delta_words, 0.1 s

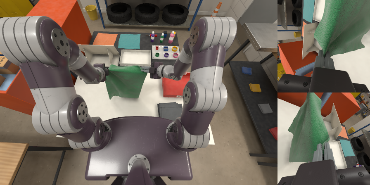R 31 567 457, -74 47 49, 6 -67 74, 7. L -216 564 444, -5 70 71, 1 71 -70, 5. Base. Head 0 63. Camera 1015, 0 89 45, 100 0 0

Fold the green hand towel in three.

R down 5 away 5 tipaway 0 close 1 L down 14 away 4 tipaway 0 close 5
